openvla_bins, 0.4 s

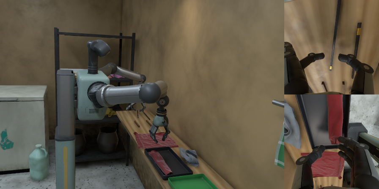R 102 261 1428, -6 97 23, -95 1 -32, 34, tips 0 -27 145, 23 25 147, 0 25 147, -23 25 147. L -42 155 2218, -13 97 20, 99 11 10, 33, tips 0 26 129, 23 -101 131, 0 -25 131, -23 -102 129. Base. Camera 691, 6 -97 -23

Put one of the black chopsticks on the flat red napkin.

128 128 128 128 128 128 70 128 128 128 128 128 128 128 128 128 128 128 128 129 131 134 127 130 129 44 128 128 128 128 128 128 128 133 128 128 128 128 128 128 128
